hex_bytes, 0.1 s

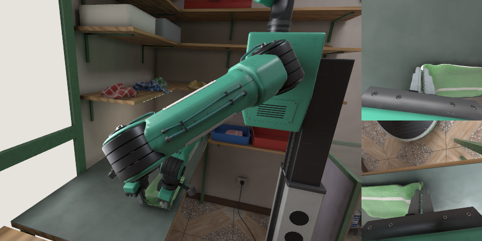R -30 559 688, -10 96 26, -28 22 -93, 5. L -132 561 713, 21 97 15, 27 -21 94, 5. Base. Camera 1387, 1 28 96, 100 -5 0

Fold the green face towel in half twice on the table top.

7E67AD77675A80E817F3E7ED85177289D7F87E5F5A800800800
